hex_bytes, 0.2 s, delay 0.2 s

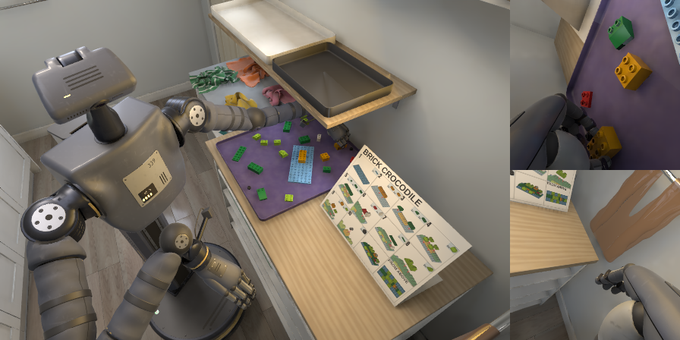R -117 772 298, 0 100 0, 92 0 -40, 96, tips 15 -12 123, 21 106 124, 4 106 125, -13 107 122, -28 104 102. L 326 951 998, 43 89 17, -36 0 93, 14, tips 15 -25 124, 16 -65 125, 6 -43 72, -10 -40 65, -21 -39 58. Base. Camera 976, -5 74 67, 100 7 0

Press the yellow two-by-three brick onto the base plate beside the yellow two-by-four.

8008008008008008000008008008008008008008008008008008008008008008007C27636DE7A380374FFF48008008008068137FD8018007EE800800800800800800800800800
